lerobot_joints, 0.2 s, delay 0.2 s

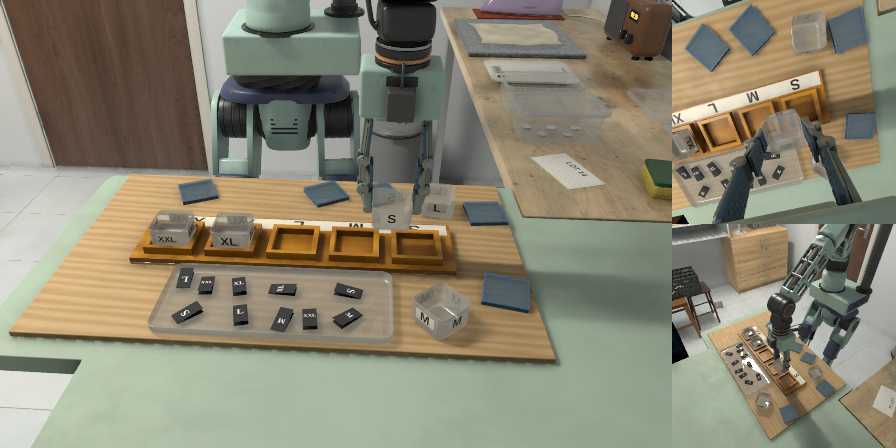R joints -37 45 -25 88 22 53 10, 547 195 114, -1 0 -100, 8 100 0, 52. Torso joints 394. Base. Camera 1174 122 492, -83 0 -56, 0 100 0
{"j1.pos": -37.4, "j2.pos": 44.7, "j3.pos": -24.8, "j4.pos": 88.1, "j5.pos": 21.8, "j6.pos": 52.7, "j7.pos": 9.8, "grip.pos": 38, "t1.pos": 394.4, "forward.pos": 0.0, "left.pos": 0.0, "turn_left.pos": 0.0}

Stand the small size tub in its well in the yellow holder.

{"j1.pos": -39.3, "j2.pos": 48.6, "j3.pos": -23.1, "j4.pos": 85.8, "j5.pos": 22.9, "j6.pos": 50.7, "j7.pos": 12.9, "grip.pos": 34, "t1.pos": 394.4, "forward.pos": -0.2, "left.pos": -0.2, "turn_left.pos": 0.0}
